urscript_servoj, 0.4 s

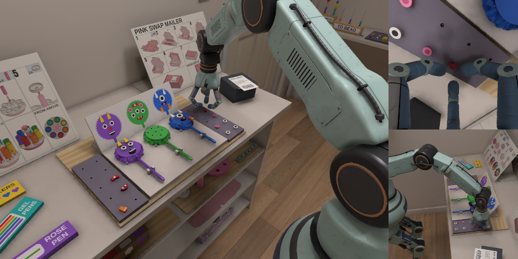R joints 32 52 69 6 53 -32, 512 -332 48, -1 1 -100, 100 -5 -1, 24, tips 0 -20 133, 17 10 132, -17 10 132. Torso joints 272. Base. Camera 60 393 606, 44 -65 -62, -80 -59 4
servoj([0.5563, 0.9030, 1.2025, 0.0979, 0.9333, -0.5600])
rq_move(211)
set_thumb([0.000, -0.020, 0.133])
set_index([0.017, 0.010, 0.132])
set_middle([-0.017, 0.010, 0.132])
set_torso([0.272])
set_base([0.000, 0.000, 0.0000])

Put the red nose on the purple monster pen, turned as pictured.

servoj([0.5572, 0.9137, 1.2113, 0.0993, 0.9048, -0.5702])
set_thumb([0.000, -0.021, 0.133])
set_index([0.018, 0.010, 0.132])
set_middle([-0.017, 0.011, 0.132])
set_base([0.000, 0.000, 0.0001])
